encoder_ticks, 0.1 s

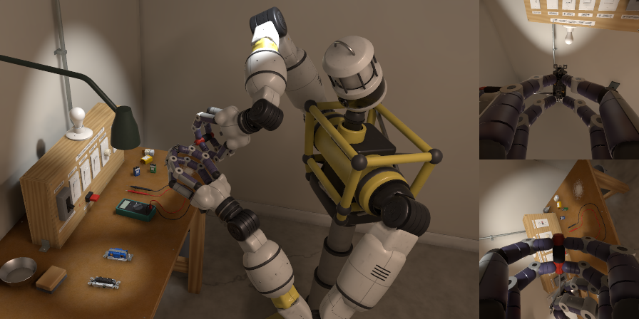R joints 146 4 -115 106 -74 103 134, 602 -143 1281, 48 -64 -61, -35 49 -79, 18, tips 29 -23 209, 29 21 209, -29 18 209, -29 -18 209. L joints 28 10 -25 123 -132 30 80, 717 -36 1273, 56 -74 37, 80 60 0, 11, tips 30 18 232, 29 -19 234, -29 -19 235, -29 21 234. Torso joints 614. Camera 935 1361 2171, -26 -81 -53, -96 26 8
3712,2089,741,3252,1205,3214,3576,18,29,-23,209,29,21,209,-29,18,209,-29,-18,209,2369,2160,1760,3446,541,2386,2955,11,30,18,232,29,-19,234,-29,-19,235,-29,21,234,614

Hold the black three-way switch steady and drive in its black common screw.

3693,2138,767,3225,1244,3197,3538,3,29,-8,200,30,-3,195,-28,-1,198,-28,2,197,2370,2160,1759,3446,542,2385,2954,0,30,-5,221,29,18,214,-29,23,212,-29,-19,213,614
